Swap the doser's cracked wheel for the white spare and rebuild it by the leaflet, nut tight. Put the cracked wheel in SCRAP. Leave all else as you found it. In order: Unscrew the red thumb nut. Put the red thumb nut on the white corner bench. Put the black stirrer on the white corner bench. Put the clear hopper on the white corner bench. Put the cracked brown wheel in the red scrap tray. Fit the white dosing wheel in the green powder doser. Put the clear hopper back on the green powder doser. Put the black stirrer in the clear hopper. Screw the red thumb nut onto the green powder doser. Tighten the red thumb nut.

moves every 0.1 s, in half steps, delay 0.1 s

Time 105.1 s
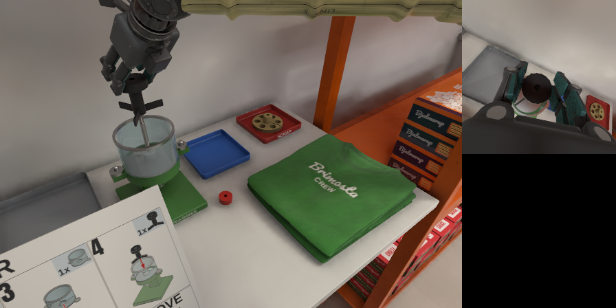C539 R451560378450571550571500571052e598521325

R500532500
R500542500
R500556500
R498568499
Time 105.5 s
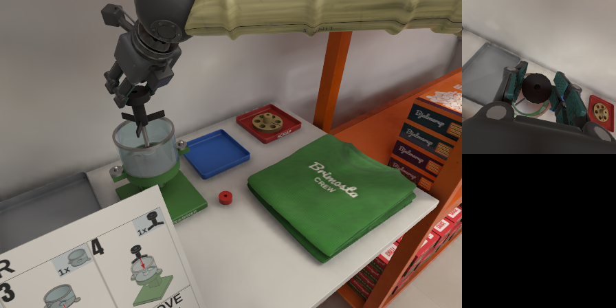C539 R451566378450571550571500571052e599522326

R500562500
R501548498
R499532497
R498524499
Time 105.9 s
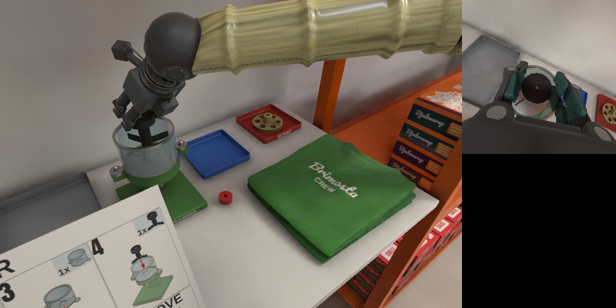C539 R451580378450571550570500571052e598525329

R500514500
hold
hold
hold
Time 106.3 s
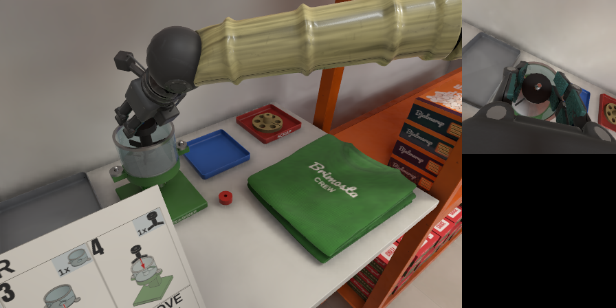C539 R451582378450571550570500571052e598526329

R500502500500500500520
hold
hold
hold
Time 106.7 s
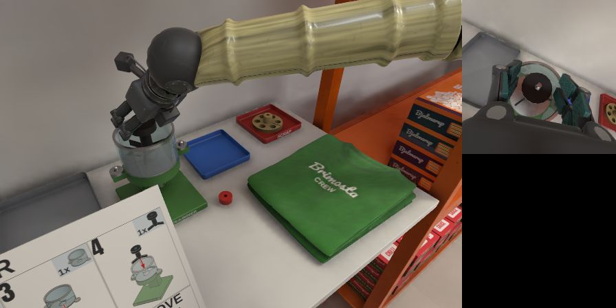C539 R451582378450571550570500571072e598526329

hold
hold
R504486493
R511472488
R517452482498498499500
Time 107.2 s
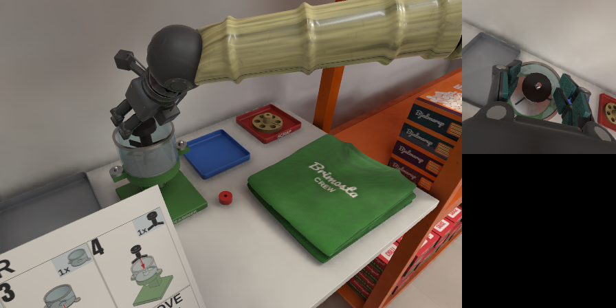C539 R452579377450571550570500571072e600525328

R522444481498494496497
R528456487498486489500
R532480495497480483496
R544506503496474481500
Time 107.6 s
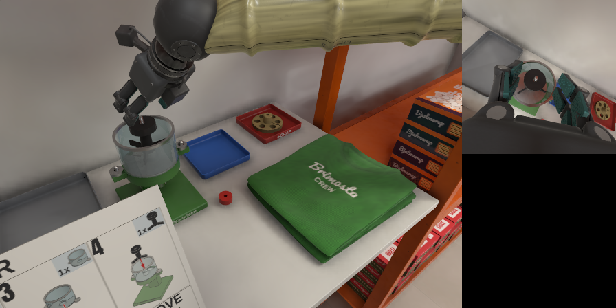C539 R458571374451575544563496577068e606525328

R557522505496470478500
R568530503494468477500
R571538502494468477496
R567544504494468477500
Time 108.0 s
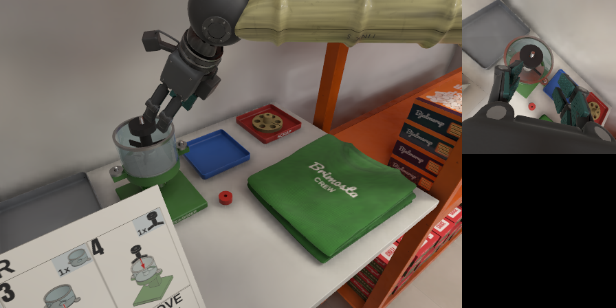C539 R472577375455584530543490590064e616532333

R563548504494470477500
R554556502495470475500
R545560501495468475495
R538566501495468475500
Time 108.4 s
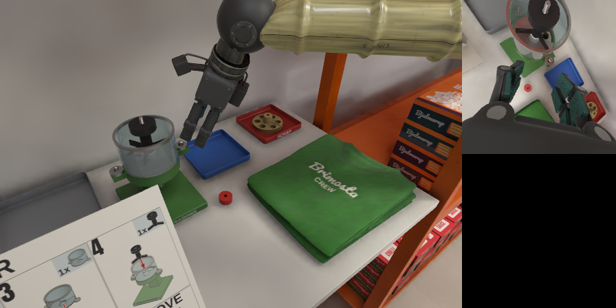C539 R483586375464591520522488597061e621538336

R531568501494470477500
R524572500494470477500
R522574500497470476496
R516576501497470476500
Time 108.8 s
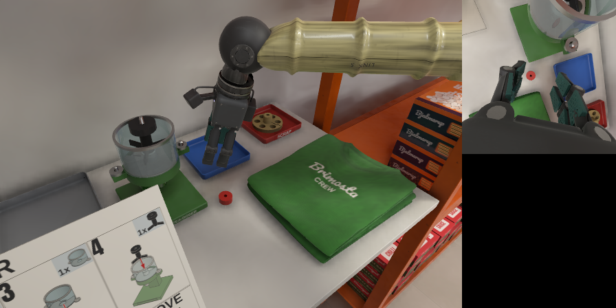C539 R491604376479597508494490599055e620546342

R513576499494470477500
R508578498494470477500
R507576500496470478497
R503560499498476482500
